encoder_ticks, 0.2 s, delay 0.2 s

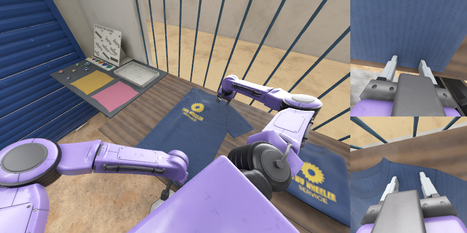R joints 107 91 54 81 -83 -74 87, 418 -682 24, 10 -28 -96, -94 -34 0, 60. L joints 99 -12 68 112 -70 -76 75, 207 -111 22, 0 0 -100, -94 -34 0, 60. Torso joints 729. Base. Head -35 52. Camera 112 -44 638, 50 -35 -79, -57 -82 0
3261,3087,2661,2969,1102,1206,3033,60,3171,1908,2817,3325,1253,1183,2897,60,729,0,0,2048,1649,2639

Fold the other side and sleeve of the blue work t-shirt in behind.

3254,3079,2652,2958,1103,1225,3025,60,3168,1906,2812,3323,1247,1187,2898,61,729,0,0,2048,1650,2639
